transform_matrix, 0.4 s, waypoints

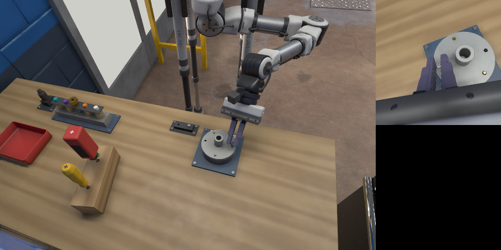R 693 102 79, 65 -23 -73, -33 -94 0, 10. Base. Camera 1073 80 681, -57 -16 -80, -14 99 -10
matrix: 0.686 -0.332 0.648 0.693 -0.243 -0.943 -0.226 0.102 0.686 -0.002 -0.728 0.079; gripper: 0.010
base: 0.000 0.000 0.000

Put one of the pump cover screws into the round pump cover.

matrix: 0.685 -0.332 0.648 0.692 -0.244 -0.943 -0.226 0.102 0.686 -0.004 -0.728 0.070; gripper: 0.000
